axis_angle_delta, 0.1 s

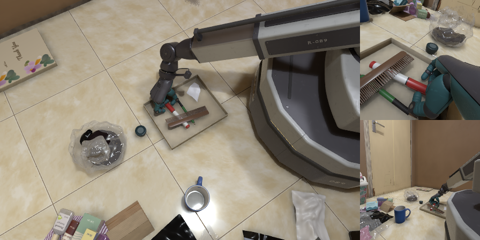R 612 124 3, -34 17 -93, 58 81 -6, 14, tips 17 25 104, 17 71 105, 6 36 86, -8 31 79, -17 32 70. Camera 486 564 946, 7 -39 -92, -98 -21 2

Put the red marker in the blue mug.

position: 0.0 0.0 -0.3; rotation: 0.08 0.98 -0.21 0.3; gripper: 1.0; thumb: 0.1 0.4 0.0; index: 0.1 -0.3 0.0; middle: -0.1 0.1 0.1; ring: 0.0 0.0 0.0; little: 0.0 0.0 0.1
